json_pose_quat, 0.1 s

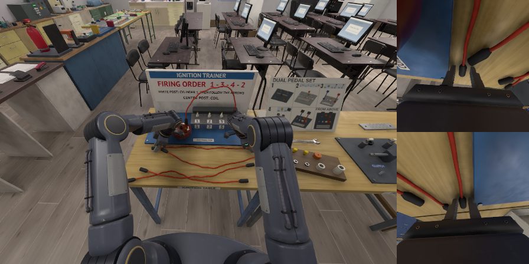R 601 -242 818, -1 -52 -85, 100 -2 0, 25. L 565 285 816, -10 51 -86, -98 -19 0, 34. Base. Head 5 45. Camera 55 7 1469, 70 6 -71, 8 -100 0
{"right": {"position": [0.601, -0.242, 0.818], "rotation": [0.190, 0.687, 0.674, -0.193], "gripper": 0.025}, "left": {"position": [0.565, 0.285, 0.816], "rotation": [0.170, -0.744, 0.613, 0.207], "gripper": 0.034}, "base": [0.000, 0.000, 0.000], "head": [0.084, 0.784]}

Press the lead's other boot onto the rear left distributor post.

{"right": {"gripper": 0.000}, "left": {"gripper": 0.000}}
